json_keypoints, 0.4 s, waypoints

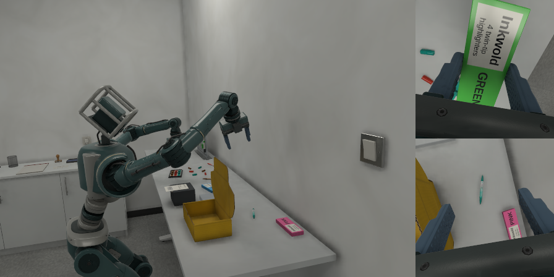R 534 -342 342, 35 29 -89, 93 -21 30, 80. L 461 297 154, 0 0 -100, -100 9 0, 51. Base. Camera -109 -1519 615, 39 90 -18, 92 -40 -5
{"right": {"points": [492.7, -376.6, 449.1, 487.9, -331.3, 327.4, 581.1, -352.4, 356.9]}, "left": {"points": [460.3, 297.5, 274.3, 425.3, 300.6, 154.1, 496.3, 294.0, 154.4]}, "base": [0.0, 0.0, 0.000]}

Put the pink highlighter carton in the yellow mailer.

{"right": {"points": [494.3, -377.0, 449.3, 488.6, -331.8, 327.5, 582.0, -352.8, 356.4]}, "left": {"points": [459.4, 296.6, 275.1, 425.0, 299.6, 155.0, 494.7, 293.2, 155.3]}, "base": [2.8, -64.0, 0.019]}
